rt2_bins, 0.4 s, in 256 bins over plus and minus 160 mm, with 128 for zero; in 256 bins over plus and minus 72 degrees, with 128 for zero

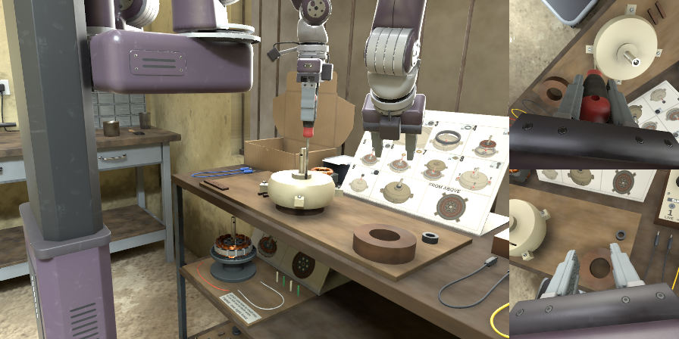R 388 -293 221, 58 28 -76, 45 -89 2, 46. L 371 -75 268, -1 1 -100, 80 60 0, 32. Base. Camera -242 -705 352, 57 78 -24, 81 -59 1

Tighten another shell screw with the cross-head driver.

0 128 128 128 128 128 128 130 148 127 137 128 127 210 194 128 128 128
